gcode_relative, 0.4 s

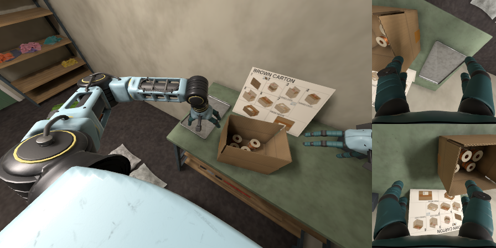R 552 -311 262, 23 25 -94, -23 95 20, 112, tips 18 -66 131, 19 67 131, -19 66 131, -19 -66 131. L 458 134 229, 28 -9 -95, -28 94 -18, 112, tips 19 66 131, 19 -66 131, -19 -66 131, -19 66 131. Base. Head 29 54. Camera 117 35 693, 50 29 -82, 49 -87 0

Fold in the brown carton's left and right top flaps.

T1 G91 G1 X26.4 Y-3.8 Z-28.0 A1.5 B-0.2 C2.5 S111.7
T2 G91 G1 X21.9 Y-8.8 Z-7.5 A-1.4 B-2.6 C-4.2 S111.3
